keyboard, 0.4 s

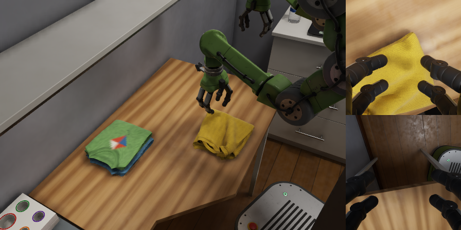R 320 621 1193, 0 100 0, 77 0 -64, 69, tips 18 -43 146, 18 42 147, -18 42 147, -18 -43 147. L 120 711 821, 8 100 5, 83 -9 55, 40, tips 19 28 147, 18 -28 147, -18 -28 147, -18 28 147. Base. Camera 802, -3 68 73, 100 4 0

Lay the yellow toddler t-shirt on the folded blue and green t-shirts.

L> d15 f2 k2 q3 j2
